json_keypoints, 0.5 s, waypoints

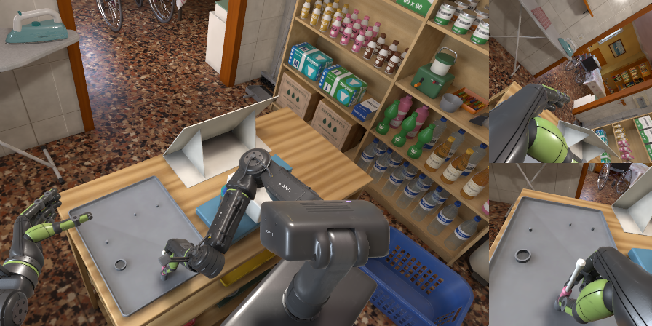R 397 -10 74, 20 33 -92, 85 -52 -1, 2, tips 15 34 124, 16 59 125, 6 44 74, -10 40 66, -21 39 59. L 483 163 432, 7 -100 0, -97 -7 25, 96, tips 15 12 123, 21 -106 124, 4 -106 125, -13 -107 122, -28 -104 102. Base. Camera -7 330 1060, 38 -60 -71, -75 -65 15
{"right": {"points": [373.1, -49.5, 184.5, 387.3, -4.0, 73.8, 405.9, -15.4, 73.7], "thumb": [15.0, 34.4, 124.4], "index": [15.7, 58.8, 125.4], "middle": [5.9, 43.5, 73.9], "ring": [-10.0, 39.9, 66.0], "little": [-21.2, 38.9, 59.2]}, "left": {"points": [474.0, 282.7, 432.4, 426.8, 158.9, 446.7, 538.8, 167.2, 417.8], "thumb": [15.1, 12.0, 123.1], "index": [21.1, -105.6, 124.2], "middle": [4.0, -106.2, 125.3], "ring": [-12.6, -106.9, 121.5], "little": [-28.1, -104.4, 102.2]}, "base": [0.0, 0.0, 0.000]}

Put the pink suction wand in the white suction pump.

{"right": {"points": [373.6, -49.3, 194.3, 388.6, -4.2, 83.7, 405.6, -14.7, 83.6], "thumb": [17.0, 53.0, 117.9], "index": [18.7, 42.5, 119.0], "middle": [5.9, 43.6, 68.6], "ring": [-9.9, 39.7, 60.3], "little": [-20.2, 39.9, 54.4]}, "left": {"points": [473.9, 282.6, 432.5, 426.7, 158.7, 446.8, 538.8, 167.0, 417.9]}}
